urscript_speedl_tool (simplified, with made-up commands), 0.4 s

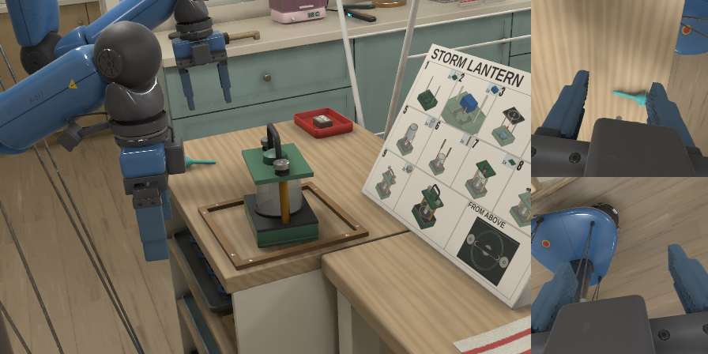R -165 379 720, 1 100 0, 10 0 -99, 94. L -137 357 1204, 8 100 -1, -98 7 -19, 60. Base. Camera 539, -3 40 92, 100 8 0

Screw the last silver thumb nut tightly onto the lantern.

halt
